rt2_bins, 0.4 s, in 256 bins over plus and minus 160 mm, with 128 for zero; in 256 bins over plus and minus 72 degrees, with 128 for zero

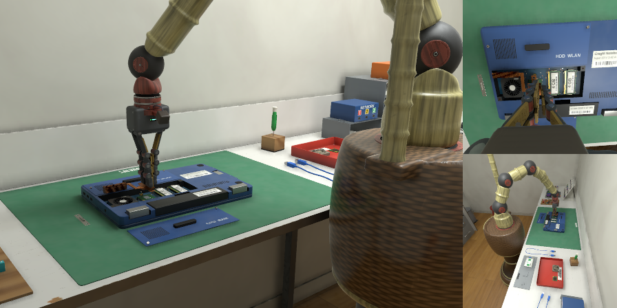R 496 404 69, 0 -1 -100, -5 -100 1, 3. Base. Camera -498 965 448, 74 -61 -27, -63 -78 2

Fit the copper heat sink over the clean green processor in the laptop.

0 128 128 121 128 127 129 255 128 128 128
